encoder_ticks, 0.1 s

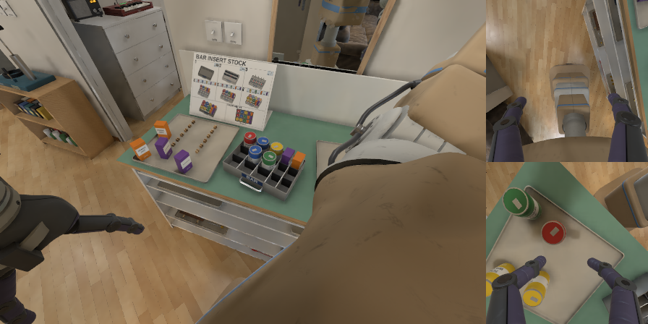R joints 16 131 -99 109 -13 22 20, -39 -629 143, -8 5 -100, 52 85 0, 66, tips 0 -42 146, 0 41 147. L joints 123 -3 -87 101 -84 32 -73, 282 24 310, 0 0 -100, 0 -100 0, 126, tips 0 75 146, 0 -74 147. Torso joints 502. Base. Head -50 48. Camera 69 -64 610, 43 -51 -75, -77 -64 0
2226,3539,916,3293,1898,2303,2280,66,0,-42,146,0,41,147,3450,2014,1053,3201,1097,2407,1217,126,0,75,146,0,-74,147,502,0,0,2048,1479,2594

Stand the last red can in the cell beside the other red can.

2253,3520,817,3251,1930,2317,2235,66,0,-42,146,0,41,147,3450,2013,1053,3200,1097,2407,1216,126,0,75,146,0,-74,147,502,0,0,2048,1480,2594
